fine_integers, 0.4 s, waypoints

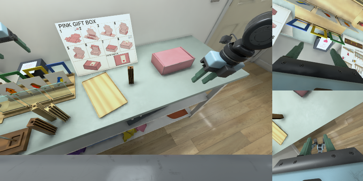R 485 -265 973, 13 21 -97, 3 -98 -21, 40. L 610 549 1021, 30 15 -94, -47 88 -1, 91. Base. Head 0 53. Camera 194 0 1286, 60 0 -80, 0 -100 0
48484,-26528,97295,-29262,-266,-1898,4000,60983,54870,102080,-6858,27138,1089,9148,0,0,0,-12,9252

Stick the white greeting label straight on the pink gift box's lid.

48506,-26510,97294,-29267,-266,-1894,4000,60957,54899,102033,-6858,27136,1085,9148,-1541,5306,-381,-19,9250
